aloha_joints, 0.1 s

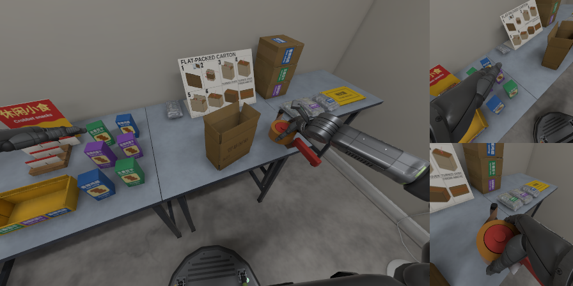R joints 48 67 -54 106 36 -58 100, 549 -359 897, 36 36 -86, 71 -70 1, 96, tips 15 -14 122, 20 112 121, 4 105 125, -13 102 122, -27 96 106. L joints 61 102 -44 130 105 -59 36, 335 315 1065, -9 -36 -93, -100 6 7, 28, tips 56 -104 74, 26 -141 100, 4 -153 102, -18 -145 97, -39 -123 85. Torso joints 285. Base. Head -6 46. Camera 94 -9 1373, 66 -7 -75, -11 -99 0
[1.063, 1.785, -0.760, 2.276, 1.828, -1.031, 0.629, 0.29, 0.056, -0.104, 0.074, 0.026, -0.141, 0.100, 0.004, -0.153, 0.102, -0.018, -0.145, 0.097, -0.039, -0.123, 0.085, 0.842, 1.166, -0.946, 1.850, 0.622, -1.010, 1.749, 1.00, 0.015, -0.014, 0.122, 0.020, 0.112, 0.121, 0.004, 0.105, 0.125, -0.013, 0.102, 0.122, -0.027, 0.096, 0.106, 0.285, 0.000, 0.000, 0.000, -0.106, 0.801]

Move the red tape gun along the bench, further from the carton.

[1.063, 1.785, -0.761, 2.276, 1.829, -1.030, 0.628, 0.29, 0.056, -0.104, 0.074, 0.026, -0.144, 0.096, 0.004, -0.153, 0.102, -0.018, -0.145, 0.097, -0.039, -0.123, 0.085, 0.838, 1.164, -0.948, 1.848, 0.616, -1.009, 1.751, 0.96, 0.015, 0.023, 0.127, 0.020, 0.091, 0.127, 0.005, 0.083, 0.125, -0.013, 0.100, 0.122, -0.027, 0.098, 0.106, 0.285, 0.000, 0.000, 0.000, -0.106, 0.801]
